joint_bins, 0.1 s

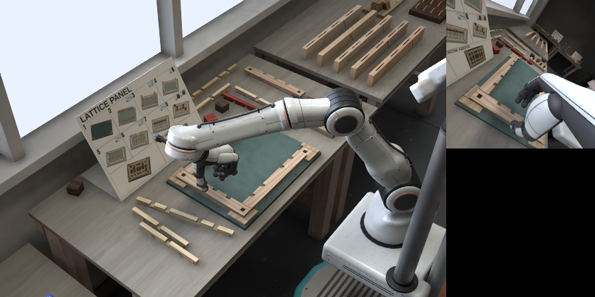R joints -43 30 77 -70 124 91, 534 282 73, 0 -1 -100, -1 -100 1, 46, tips 21 33 177, 34 101 178, 9 100 178, -14 57 94, -30 55 85. Torso joints 324. Base. Camera -272 1230 1318, 47 -58 -67, -78 -62 0

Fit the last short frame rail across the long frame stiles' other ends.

128 128 126 127 130 126 87 128 128 128 128 128 128 128 128 128 128 128 128 128 128 128 128 128 128 128
